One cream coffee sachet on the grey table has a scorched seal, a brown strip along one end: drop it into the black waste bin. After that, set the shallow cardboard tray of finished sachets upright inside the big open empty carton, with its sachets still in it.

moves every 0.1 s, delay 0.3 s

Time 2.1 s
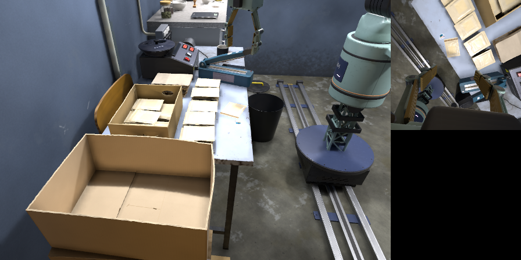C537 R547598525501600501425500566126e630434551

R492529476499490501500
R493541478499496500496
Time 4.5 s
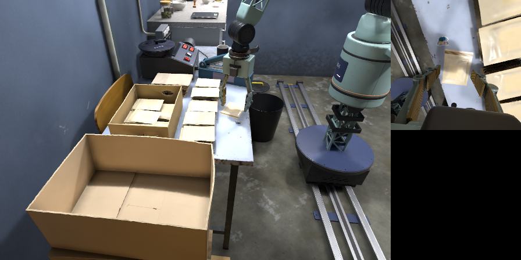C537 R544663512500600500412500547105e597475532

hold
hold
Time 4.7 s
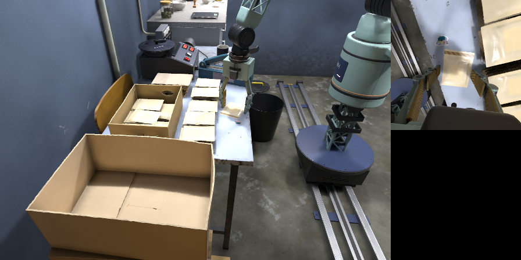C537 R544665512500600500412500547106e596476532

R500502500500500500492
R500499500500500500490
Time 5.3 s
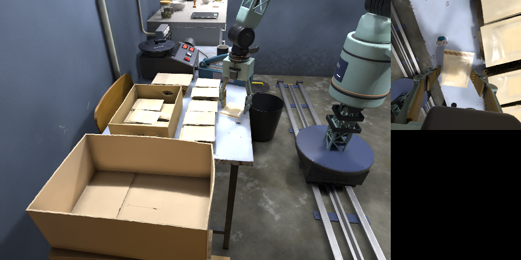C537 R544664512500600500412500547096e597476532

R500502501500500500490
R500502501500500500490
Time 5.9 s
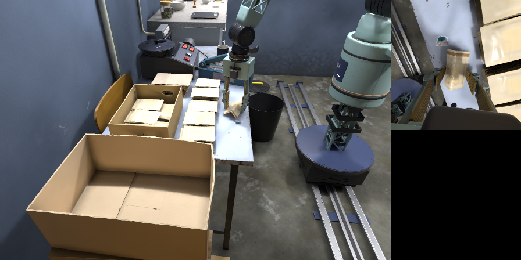C537 R544664512500600500412500547072e597475532

hold
hold
hold
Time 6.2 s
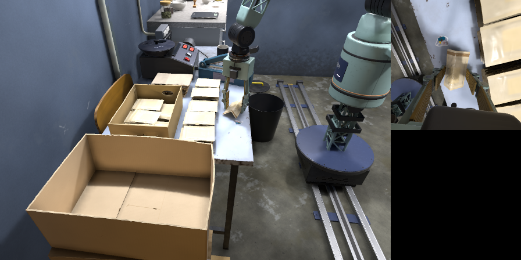C537 R544664512500600500412500547072e597475532

hold
R500503500500500500490
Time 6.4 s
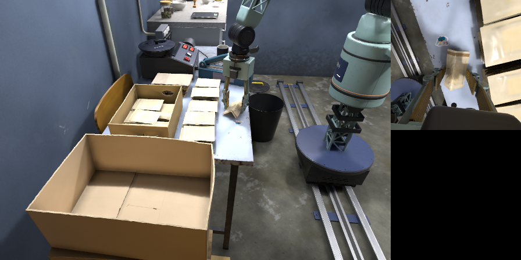C537 R544664511500600500412500547071e597475532

R500503501500500500490
R500503500500500500490
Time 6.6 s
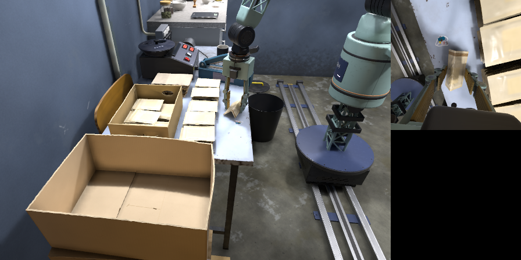C537 R544663512500600500412500547063e597475532

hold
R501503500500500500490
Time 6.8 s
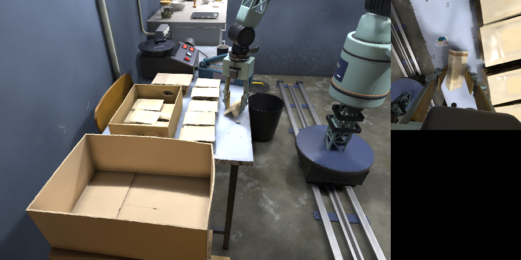C537 R544663512500600500412500547063e597475532

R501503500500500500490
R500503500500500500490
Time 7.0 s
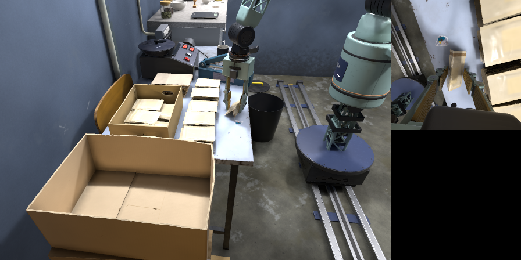C537 R544663512500600500412500547054e597475532

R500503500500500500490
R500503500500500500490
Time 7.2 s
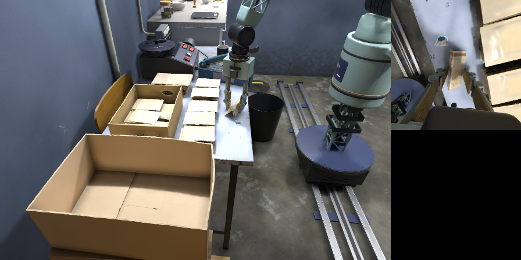C537 R544663512500600500412500547045e597475532

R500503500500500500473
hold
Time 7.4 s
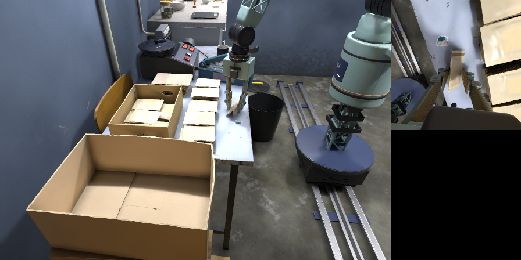C537 R544663512500600500412500547041e597475532

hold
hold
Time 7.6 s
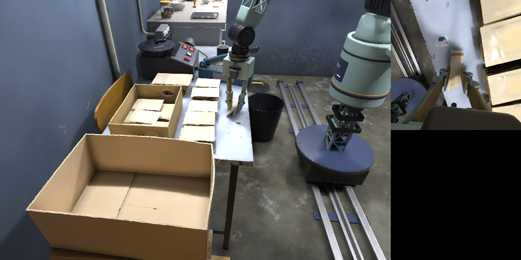C537 R544664512500600500412500547026e597475532

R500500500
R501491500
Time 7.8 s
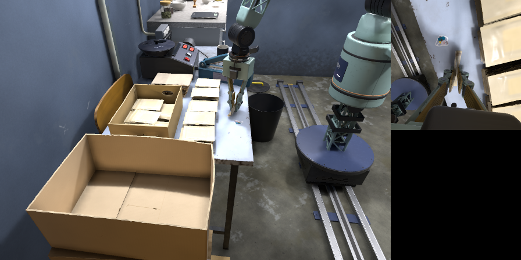C537 R544664512500600500412500547012e597476532

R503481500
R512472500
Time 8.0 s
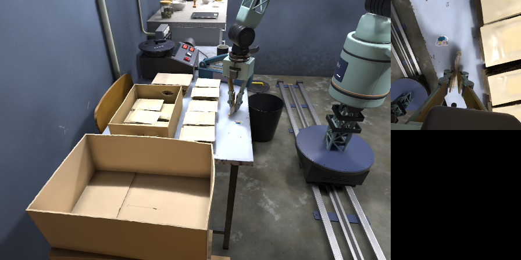C537 R544664512500600500412500547012e597476532

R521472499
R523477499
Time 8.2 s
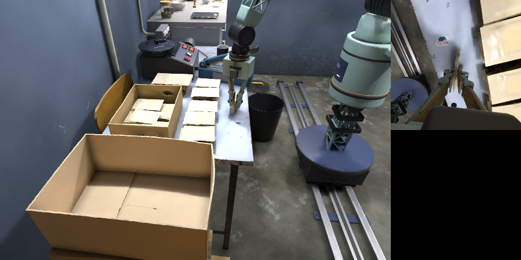C537 R545660512500600500412500547011e599473533

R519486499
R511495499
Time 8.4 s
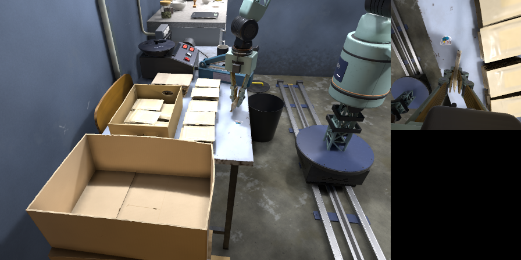C537 R549654512499600500412500547011e603466533

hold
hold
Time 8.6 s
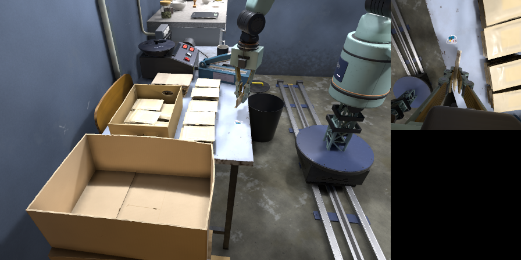C537 R553651511499600500412499547011e606462533

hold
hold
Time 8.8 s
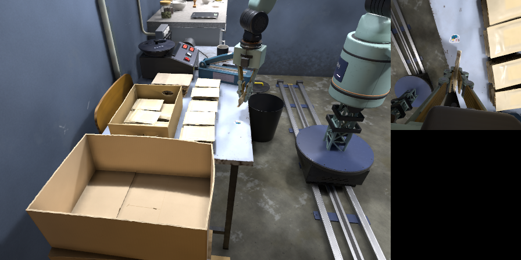C537 R554650511499600500412499547011e607462533

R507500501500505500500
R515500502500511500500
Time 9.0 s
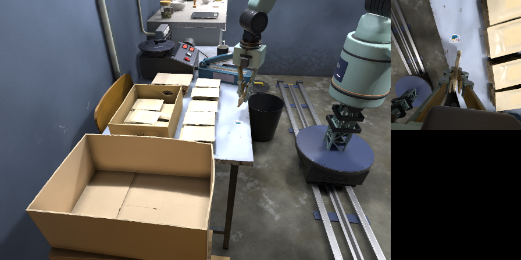C537 R554650511500600500412500547011e607462533

R521499503500515500500
R523499503500517500500
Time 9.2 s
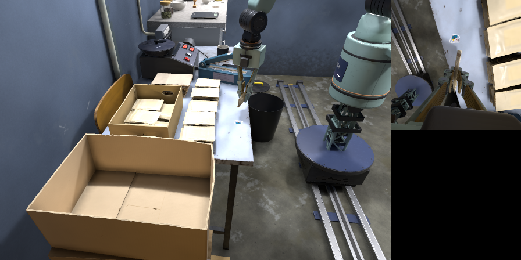C537 R555650511500600500413500550011e607462533

R525500504500518499500
R526499504500519499500
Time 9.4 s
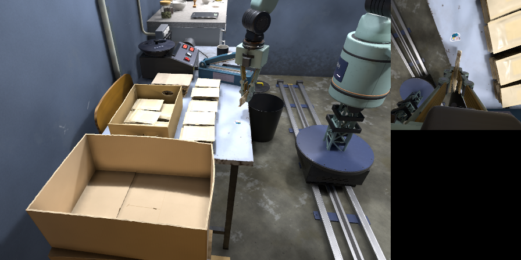C537 R559650512500600500419500559011e608460533

R526500504500519499500
R526499503500519499500
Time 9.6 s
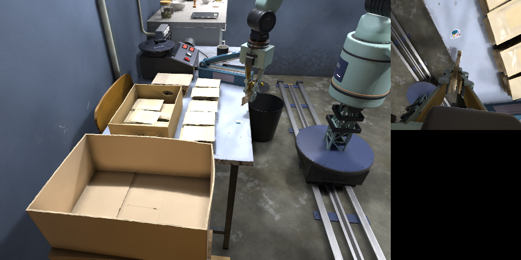C537 R565650513499600500428500569011e610458532

R525500503500518499500
R525500504500518499500
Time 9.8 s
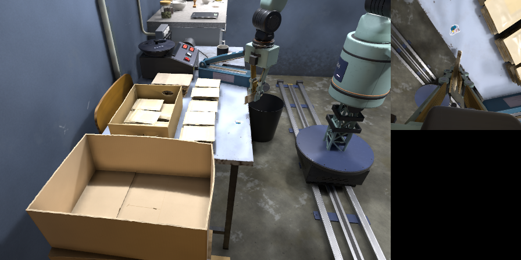C537 R570650514499600500438500579011e612456532

R525500505500518499500
R524501506500519499500
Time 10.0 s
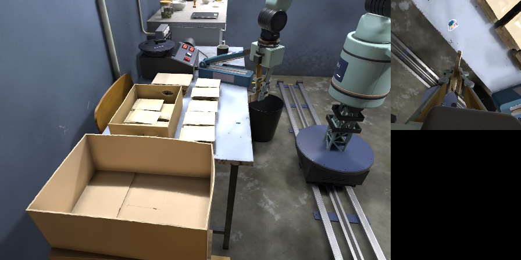C537 R576650514499600500450500587011e614455532

R523501508501519498500
R521502510501518499500
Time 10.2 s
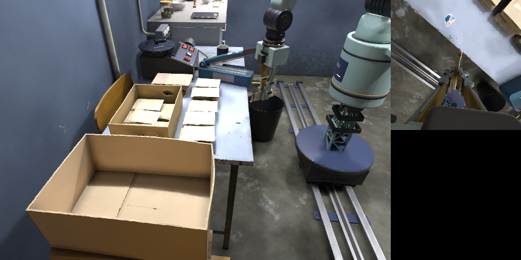C537 R580650515499600500459500591011e615454531

R520503512500518499500
R519504513500518499500
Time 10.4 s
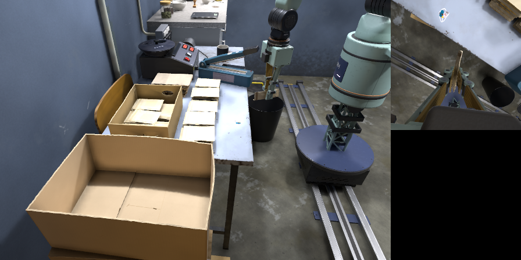C537 R586650517499600500476500597011e616452531

R518505516500517499500
R519507519500515499500
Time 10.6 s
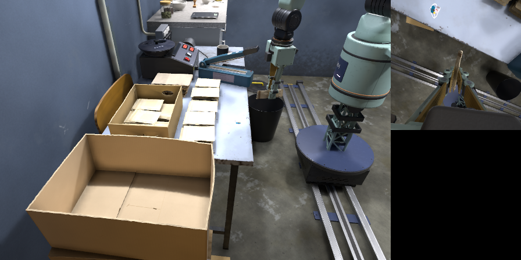C537 R590651519499600500489500599011e617452531

R521510529500509499500
R523514539501503499500
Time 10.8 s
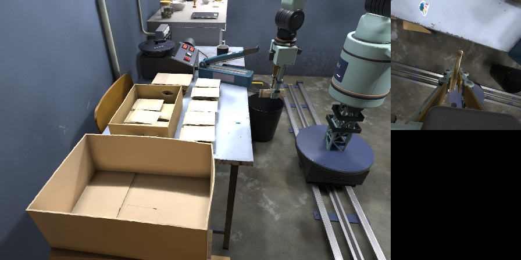C537 R594652522499600500502500600011e616452533

R521517546
R517519549
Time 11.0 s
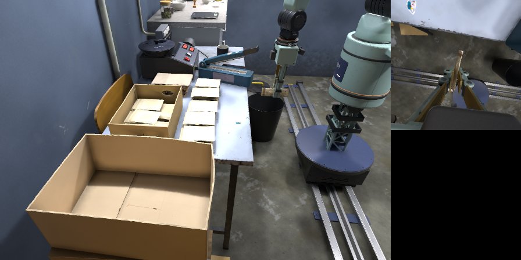C537 R598654528500600500510500599011e614452535

R513519551
R511520552
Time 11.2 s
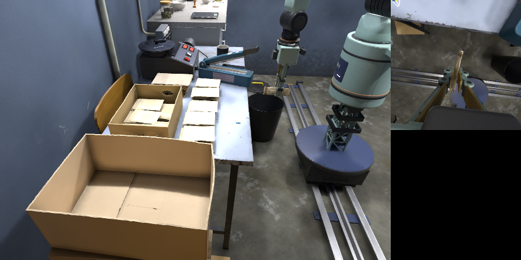C537 R603657538500600500511500599011e610455540

R510520552
R510520552
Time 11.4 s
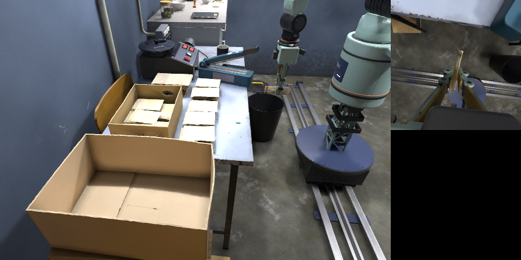C537 R606662548500600499511501599011e604459549

R510519552
R509520552
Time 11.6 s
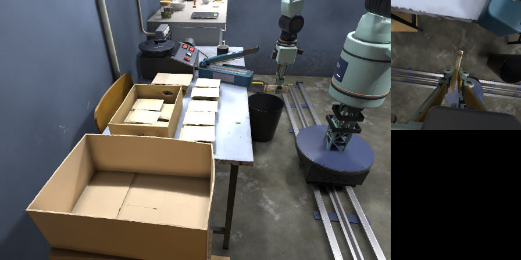C537 R608666559500600499510501599011e598464559

R509520552
R509520553
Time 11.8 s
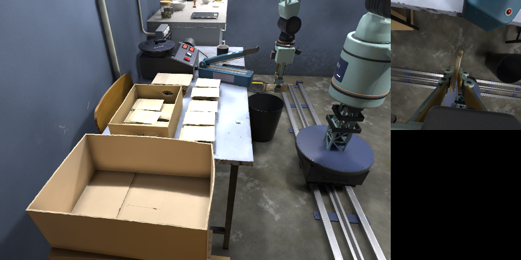C537 R610670570500600499510501599011e593469570

R509520552
R508520552
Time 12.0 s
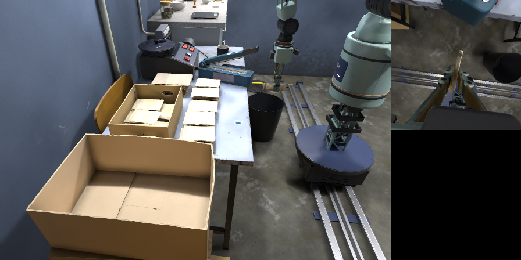C537 R612674581500600498511501599011e589474583

R509520552
R509520553
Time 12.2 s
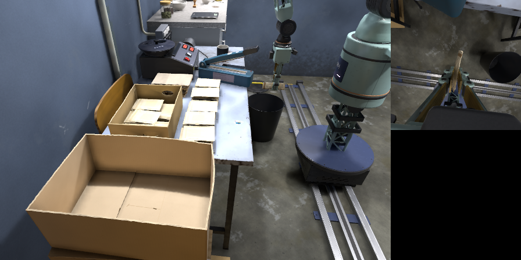C537 R614678592500600498511502599011e586479597

R509521552
R509521551
